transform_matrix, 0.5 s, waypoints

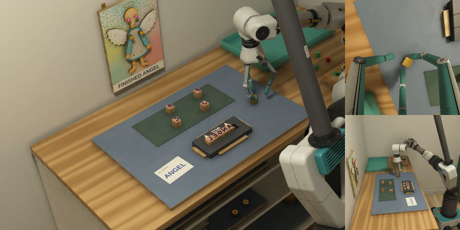R 516 -282 55, -9 -6 -99, 81 57 -11, 43, tips 0 -28 200, 24 14 199, -24 14 200. Base. Camera -431 1084 1279, 56 -55 -62, -75 -66 -9
matrix: -0.577 0.811 -0.092 0.516 0.817 0.574 -0.062 -0.282 0.003 -0.111 -0.994 0.055; gripper: 0.043; thumb: 0.000 -0.028 0.200; index: 0.024 0.014 0.199; middle: -0.024 0.014 0.200
base: 0.000 0.000 0.000

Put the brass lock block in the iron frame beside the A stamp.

matrix: -0.584 0.806 -0.093 0.516 0.811 0.581 -0.061 -0.282 0.005 -0.111 -0.994 0.041; gripper: 0.017; thumb: 0.000 -0.014 0.197; index: 0.009 0.006 0.196; middle: -0.009 0.005 0.196
